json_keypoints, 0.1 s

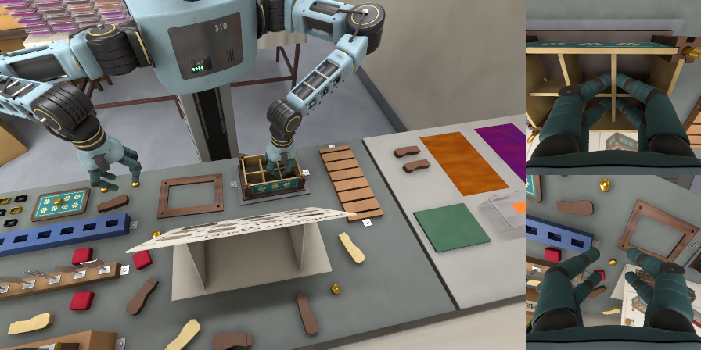R 313 -340 181, 0 0 -100, 0 100 0, 33, tips 19 -25 131, 19 25 131, -19 25 131, -19 -25 131. L 399 69 48, 0 -2 -100, 31 95 -1, 0, tips 19 7 129, 19 -7 130, -19 -6 130, -19 8 130. Base. Camera 786 -194 691, -50 27 -82, 47 88 -1
{"right": {"points": [313.1, -340.2, 301.0, 313.5, -366.7, 180.9, 313.3, -313.4, 181.0], "thumb": [18.6, -24.6, 130.9], "index": [18.6, 25.0, 131.0], "middle": [-18.6, 24.5, 131.3], "ring": [-18.6, -24.6, 130.9]}, "left": {"points": [398.6, 71.3, 167.6, 401.7, 79.0, 47.5, 395.6, 60.0, 47.8], "thumb": [18.6, 7.4, 129.5], "index": [18.6, -6.7, 130.0], "middle": [-18.6, -6.4, 130.3], "ring": [-18.6, 7.8, 129.9]}, "base": [0.0, 0.0, 0.000]}

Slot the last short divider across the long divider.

{"right": {"points": [313.2, -340.4, 300.9, 313.6, -366.7, 180.8, 313.4, -313.6, 180.9], "thumb": [18.6, -24.9, 131.2], "index": [18.6, 25.5, 130.6], "middle": [-18.6, 23.8, 130.6], "ring": [-18.6, -24.2, 130.9]}, "left": {"points": [399.0, 71.3, 166.0, 402.1, 78.9, 45.9, 396.0, 59.8, 46.2], "thumb": [18.6, 7.4, 128.5], "index": [18.6, -5.8, 130.0], "middle": [-18.6, -6.3, 131.3], "ring": [-18.6, 7.8, 130.9]}, "base": [0.0, 0.0, 0.001]}
